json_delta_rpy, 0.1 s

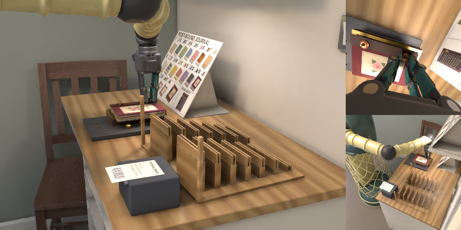R 659 333 94, 0 0 -100, 98 18 0, 20. Base. Camera 505 -993 463, 17 93 -31, 98 -18 0

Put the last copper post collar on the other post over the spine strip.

{"arm": {"position": {"x": 0.2, "y": -0.1, "z": -2.5}, "grip": 0.11}}
